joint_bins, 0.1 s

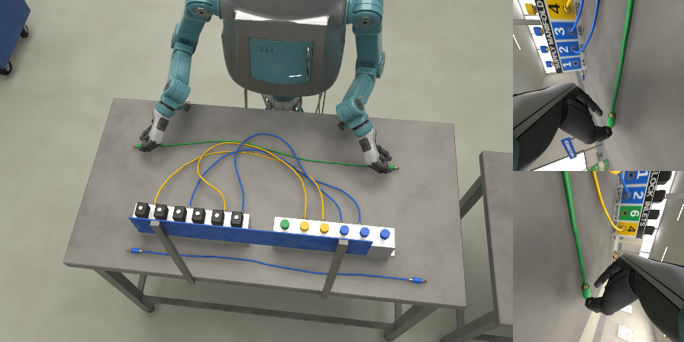R joints -15 23 6 130 -18 -66 -15, 379 -438 29, 13 -75 -65, 98 17 0, 14, tips 15 26 124, 15 67 126, 6 44 74. L joints -8 12 -9 130 -40 -81 -8, 370 374 31, -1 77 -64, -100 -2 0, 15, tips 15 -26 125, 16 -68 125, 7 -44 74. Torso joints 356. Base. Camera 1147 112 1427, -45 -10 -89, -13 99 -4

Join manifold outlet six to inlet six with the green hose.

128 127 127 125 126 131 129 38 128 128 128 128 128 128 128 128 128 127 128 128 125 127 131 130 40 128 128 128 128 128 128 128 128 128 128 128 128 128
